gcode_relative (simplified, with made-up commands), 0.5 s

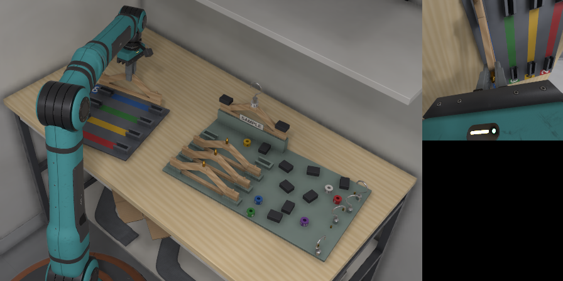R 702 182 128, -15 1 -99, -99 -1 15, 11. Camera -612 -798 1376, 65 32 -69, 46 -89 3

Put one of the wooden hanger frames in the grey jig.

G91 G1 X0.3 Y-0.1 Z-20.9 A0.0 B0.0 C0.0 S0.0
